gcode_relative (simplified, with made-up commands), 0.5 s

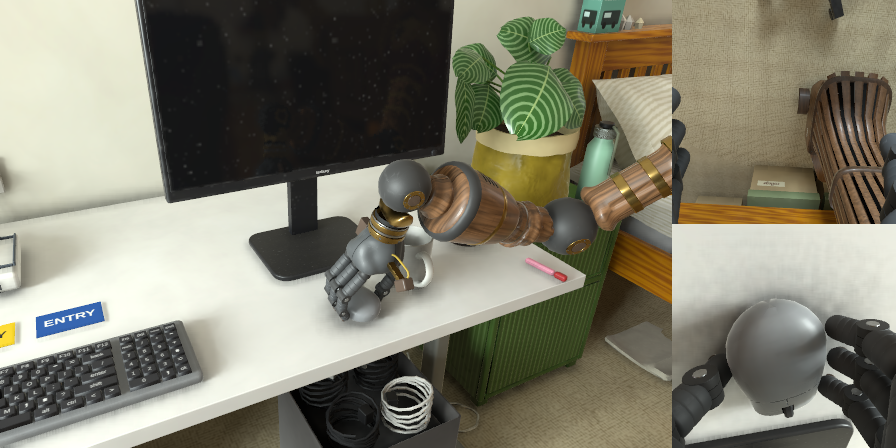R 624 -501 26, 15 -25 -96, 99 6 14, 62, tips 0 -43 145, 23 35 146, 0 37 147, -23 30 147. L 331 332 235, 0 0 -100, 0 -100 0, 126, tips 0 76 145, 23 -74 147, 0 -74 147, -23 -74 147. Camera 1004 136 550, -41 -79 -46, -89 46 2

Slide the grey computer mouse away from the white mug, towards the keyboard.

T1 G91 G1 X3.4 Y-0.6 Z5.1 A0.0 B0.0 C0.5 S44.6
T1 M100 (thumb) 0.0 6.6 -1.0
T1 M100 (index) 0.0 -4.3 -1.2
T1 M100 (middle) 0.0 -2.6 -0.9
T1 M100 (ring) 0.0 0.9 0.1
T2 G91 G1 X1.0 Y-0.2 Z-0.2
